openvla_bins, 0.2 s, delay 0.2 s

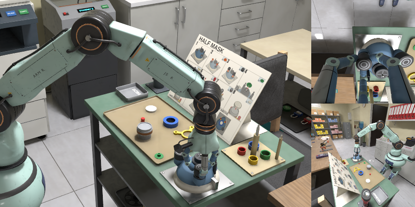R 136 200 1227, -2 85 52, -4 -52 85, 31, tips 0 -22 145, 22 13 146, -21 12 146. Base. Camera 896, 3 -86 -52

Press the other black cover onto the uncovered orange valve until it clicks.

128 130 129 128 128 128 30 128 128 128 128 128 128 128 128 128 128 128 128
